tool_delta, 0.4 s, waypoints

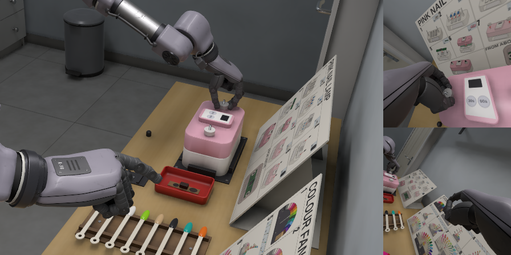R -52 467 526, 44 88 21, 79 -48 37, 0, tips 32 78 95, 26 110 122, 5 41 64, -11 37 59, -27 36 54. L 145 645 1156, -1 100 0, -98 -1 -22, 18, tips 15 -31 124, 22 -63 125, 5 -65 125, -12 -42 56, -28 -40 51. Base. Camera 759, 5 53 85, 100 -10 0

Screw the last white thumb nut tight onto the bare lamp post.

R500500500500500500500t500501500i500500500m500500500r500500500l500500500 L497500500500500572485t502473490i499513496m500514494r500500500l500500500 B500500500
